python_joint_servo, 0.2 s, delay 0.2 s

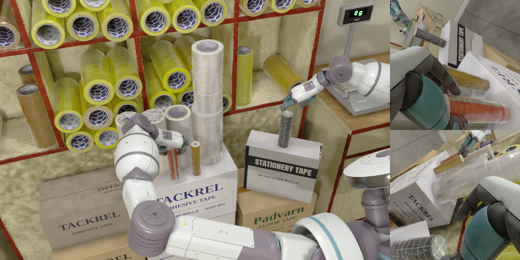R joints 137 47 -81 104 105 -57 -41, 765 -57 1112, 46 7 -88, -3 100 6, 45, tips 21 13 153, 22 102 154, 8 54 93. L joints -6 112 40 86 147 -66 -106, 748 478 1030, 44 -7 -90, 13 99 -1, 38, tips 22 -27 154, 30 -85 155, 6 -87 154. Torso joints 306. Camera -419 690 2122, 74 -20 -64, -29 -96 -4
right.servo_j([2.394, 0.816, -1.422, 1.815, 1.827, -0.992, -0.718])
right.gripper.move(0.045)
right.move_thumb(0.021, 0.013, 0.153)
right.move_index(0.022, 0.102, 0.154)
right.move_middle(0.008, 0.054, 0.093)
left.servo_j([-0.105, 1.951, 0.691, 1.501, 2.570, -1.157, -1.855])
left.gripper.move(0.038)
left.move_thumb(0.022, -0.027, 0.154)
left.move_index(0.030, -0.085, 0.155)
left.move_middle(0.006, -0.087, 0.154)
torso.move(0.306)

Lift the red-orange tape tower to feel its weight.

right.move_middle(0.008, 0.054, 0.092)
left.servo_j([-0.113, 1.945, 0.690, 1.505, 2.569, -1.148, -1.862])
left.gripper.move(0.035)
left.move_thumb(0.022, -0.028, 0.154)
